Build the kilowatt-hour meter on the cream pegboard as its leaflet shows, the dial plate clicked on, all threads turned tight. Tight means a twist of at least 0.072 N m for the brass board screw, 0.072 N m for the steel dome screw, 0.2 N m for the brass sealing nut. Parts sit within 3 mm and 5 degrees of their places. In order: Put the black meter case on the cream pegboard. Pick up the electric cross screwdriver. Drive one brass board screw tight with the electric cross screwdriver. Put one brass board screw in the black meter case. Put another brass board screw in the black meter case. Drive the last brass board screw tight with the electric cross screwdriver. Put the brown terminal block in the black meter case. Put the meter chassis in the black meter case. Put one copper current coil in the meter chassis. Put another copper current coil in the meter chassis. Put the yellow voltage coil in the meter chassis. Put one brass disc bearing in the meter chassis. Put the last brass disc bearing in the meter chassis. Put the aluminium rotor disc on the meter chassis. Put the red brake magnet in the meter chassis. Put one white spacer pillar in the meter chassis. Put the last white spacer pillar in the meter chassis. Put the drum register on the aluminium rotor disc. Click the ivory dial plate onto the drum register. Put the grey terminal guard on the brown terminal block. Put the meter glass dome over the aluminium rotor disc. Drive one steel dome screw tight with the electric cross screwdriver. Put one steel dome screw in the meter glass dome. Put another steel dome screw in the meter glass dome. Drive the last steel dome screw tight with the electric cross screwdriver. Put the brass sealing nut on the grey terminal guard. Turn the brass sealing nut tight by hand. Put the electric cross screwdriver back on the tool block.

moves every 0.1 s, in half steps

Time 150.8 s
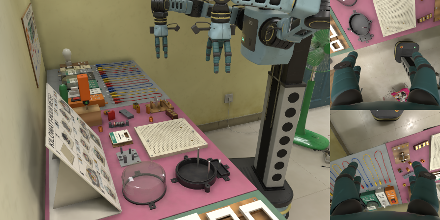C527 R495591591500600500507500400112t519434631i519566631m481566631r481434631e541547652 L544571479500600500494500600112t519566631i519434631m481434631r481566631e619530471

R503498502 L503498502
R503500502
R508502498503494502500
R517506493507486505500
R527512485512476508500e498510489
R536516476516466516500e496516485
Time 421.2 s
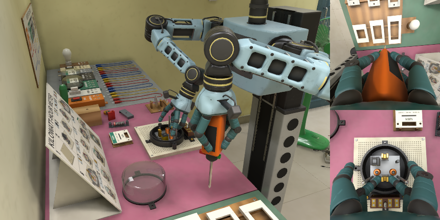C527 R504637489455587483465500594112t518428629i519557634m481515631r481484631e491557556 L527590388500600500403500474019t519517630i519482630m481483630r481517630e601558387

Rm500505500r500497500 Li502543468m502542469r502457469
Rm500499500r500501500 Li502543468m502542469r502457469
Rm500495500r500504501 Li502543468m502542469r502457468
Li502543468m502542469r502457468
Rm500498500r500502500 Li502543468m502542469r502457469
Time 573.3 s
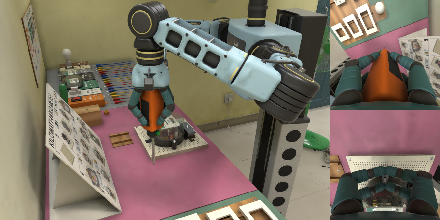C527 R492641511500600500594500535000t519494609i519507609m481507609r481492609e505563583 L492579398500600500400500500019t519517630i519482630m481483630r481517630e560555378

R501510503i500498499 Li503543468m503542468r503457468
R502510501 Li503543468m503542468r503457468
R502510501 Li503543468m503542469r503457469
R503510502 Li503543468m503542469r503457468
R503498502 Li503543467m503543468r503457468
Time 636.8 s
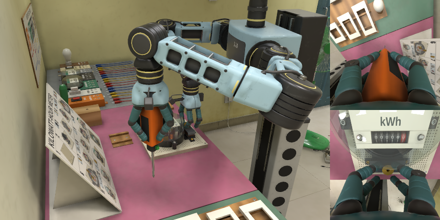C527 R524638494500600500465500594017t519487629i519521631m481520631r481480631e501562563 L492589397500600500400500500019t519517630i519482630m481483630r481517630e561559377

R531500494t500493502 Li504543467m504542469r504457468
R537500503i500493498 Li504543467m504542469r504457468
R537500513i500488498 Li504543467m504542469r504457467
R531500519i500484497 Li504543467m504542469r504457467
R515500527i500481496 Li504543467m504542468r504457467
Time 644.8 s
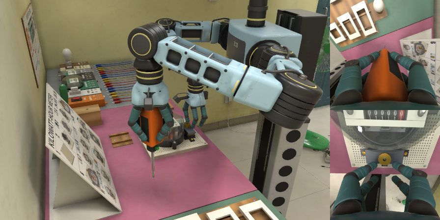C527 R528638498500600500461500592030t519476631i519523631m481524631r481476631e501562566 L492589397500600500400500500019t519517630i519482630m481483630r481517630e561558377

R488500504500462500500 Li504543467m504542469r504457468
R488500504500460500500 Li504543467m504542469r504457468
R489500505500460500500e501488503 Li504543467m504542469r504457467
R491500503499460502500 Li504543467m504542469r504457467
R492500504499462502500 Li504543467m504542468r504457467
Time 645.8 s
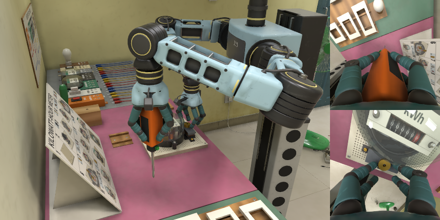C527 R525638499500600500429500571030t519476631i519523631m481524631r481476631e502560568 L492589397500600500400500500019t519517630i519482630m481483630r481517630e562558377

Li504543467m504542469r504457468
R502498501t500505500i500494500m500495500r500505500 Li504543467m504542469r504457468
Li504543467m504542469r504457467
Rt500505500m500495500r500505500 Li504543467m504542469r504457467
R502500501t500506500i500494500m500495500r500505500 Li504543467m504542468r504457467
Rt500501500i500499500m500495500r500505500 Li504543467m504542469r504457468
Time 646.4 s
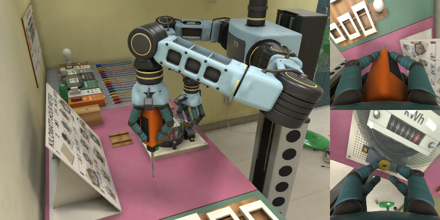C527 R525638499500600500429500571020t519481632i519518632m481517631r481482631e502560567 L492589397500600500400500500019t519517630i519482630m481483630r481517630e562558377

Rm500495500r500505500 Li504543467m504542469r504457468
Rm500495500r500505500 Li504543467m504542469r504457467
Rm500495500r500505500 Li504543467m504542469r504457467
Rm500495500r500505500 Li504543467m504542469r504457468
Rm500495500r500505500 Li504543467m504542469r504457468
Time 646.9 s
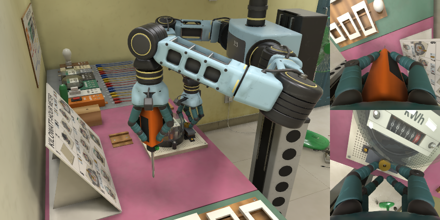C527 R525638498500600500429500571022t519481632i519518632m481511631r481489631e502560567 L492589397500600500400500500019t519517630i519482630m481483630r481517630e562558377

Rm500495500r500505500 Li504543467m504542469r504457468
Rm500495500r500505500 Li504543467m504542469r504457467
Rt500508497i500488496m500491496r500509496 Li504543467m504542469r504457467
Rt500521491i500470485m500475484r500525484 Li504543467m504542468r504457467
Rt500530483i500457470m500463468r500537468 Li504543467m504542469r504457468
Rt500532481i500455466m500461465r500539465 Li504543467m504542469r504457468
Rt500531482 Li504543467m504542469r504457467
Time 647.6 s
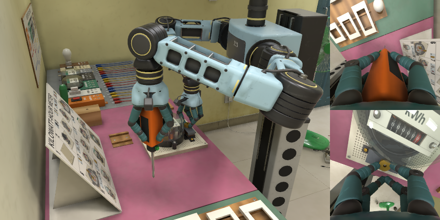C527 R525638498500600500429500571016t519484630i519516631m481504630r481495630e502560567 L492589397500600500400500500019t519517630i519482630m481483630r481517630e562558377

R502498501500504500500 Li504543467m504542469r504457467
R504498501500518500500 Li504543467m504542469r504457468
R507498497500534500500 Li504543467m504542469r504457468
R508498496500546500500 Li504543467m504542468r504457467
R508498496498548499500 Li504543467m504542469r504457467
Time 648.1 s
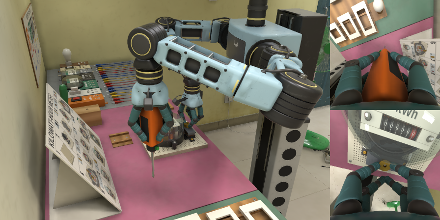C527 R525638498500600501442499581016t518484630i519516631m481504630r481495630e501560566 L492589397500600500400500500019t519517630i519482630m481483630r481517630e562558377

R507498497497536501500 Li504543467m504542469r504457467
Li504543467m504542469r504457468
Li504543467m504542469r504457468
R503498502500502500500 Li504543467m504542469r504457468
Li504543467m504542469r504457467
Li504543467m504542469r504457467
R503496502500504500500 Li504543467m504542469r504457467
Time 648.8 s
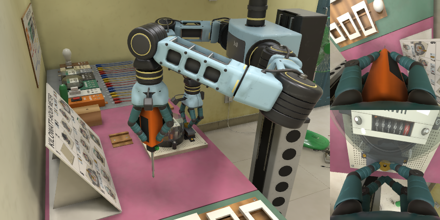C527 R526638497500600500452500588016t518484630i519516631m481504630r481495630e501561566 L492589397500600500400500500019t519517630i519482630m481483630r481517630e562558377

R503496499500518500500 Li504543467m504542469r504457468
R504496498500534500500 Li504543467m504542469r504457468
R503496495499544502500 Li504543467m504542469r504457468
R503496495499546502500 Li504543467m504542469r504457467
R502496497499534502500 Li504543467m504542469r504457467
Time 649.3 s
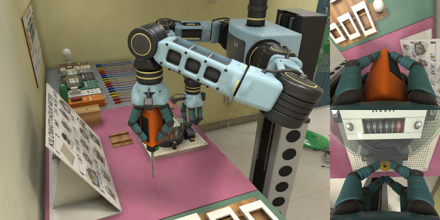C527 R526638497500600501469499595016t518484630i519516631m481504630r481495630e501562565 L492589397500600500400500500019t519517630i519482630m481483630r481517630e562558377

Li504543467m504542469r504457467
Li504543467m504542469r504457468
Li504543467m504542469r504457468
Li504543467m504542468r504457467
Li504543467m504542469r504457467
Li504543467m504542469r504457467
Li504543467m504542469r504457468
Li504543467m504542469r504457468
R502494501 Li504543467m504542469r504457467
Li504543467m504542469r504457467
Li504543467m504542469r504457467
Rt501530483i499455465 Li504543467m504542469r504457468
Li504543467m504542469r504457468
Li504543467m504542469r504457467
Li504543467m504542469r504457467
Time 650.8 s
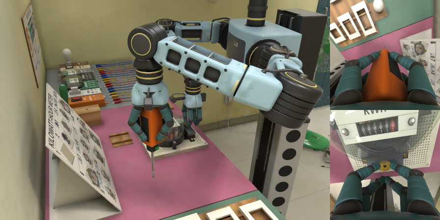C527 R526638496500600501477499597016t518484630i519516631m481504630r481495630e501562565 L492589397500600500400500500019t519517630i519482630m481483630r481517630e562558377

R503494499497510501500 Li504543467m504542469r504457468
R503494499497520501500i499455465 Li504543467m504542469r504457468
R504494498499528502500i499455465 Li504543467m504542469r504457467
R502494497500534500500i499455465 Li504543467m504542469r504457467
R502494497500530500500i499455465 Li504543467m504542469r504457467
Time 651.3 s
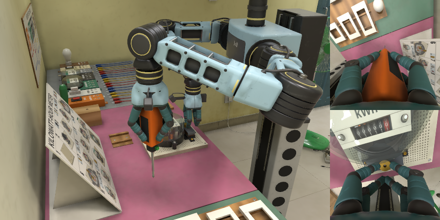C527 R526638496500600500488500599016t518484630i519516631m481504630r481495630e501562565 L492589397500600500400500500019t519517630i519482630m481483630r481517630e562558377

Rt501530484i499455465 Li504543467m504542469r504457468
Ri498455465 Li504543467m504542469r504457468
Ri498455465 Li504543467m504542468r504457467
Ri498455465 Li504543467m504542469r504457467
Ri498455465 Li504543467m504542469r504457467
Rt501528484i498457467m500464468r500537468 Li504543467m504542469r504457468
Rt501515494i499476488m500480487r500520487 Li504543467m504542469r504457468
Rt500499500i500501500m500501500r500499500 Li504543467m504542469r504457467
Rt500498500i500502500m500502500r500498500 Li504543467m504542469r504457467
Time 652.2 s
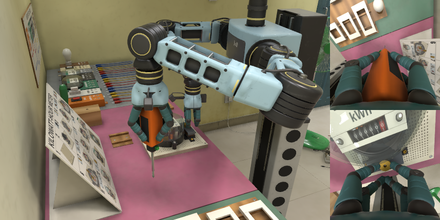C527 R526638495501600500496500600019t518483630i519518631m481505630r481494630e501563565 L492589397500600500400500500019t519517630i519482630m481483630r481517630e562558377

Rt500496500i500504500m500504500r500496500 Li504543467m504542469r504457467
Rt500491500i500507499m500515500r500485500 Li504543467m504542469r504457468
Rt501491500i500508499m500515500r500485500 Li504543467m504542469r504457468
Rt501496501i500503500m500513501r500487501 Li504543467m504542469r504457468
Rt501501501 Li504543467m504542469r504457467
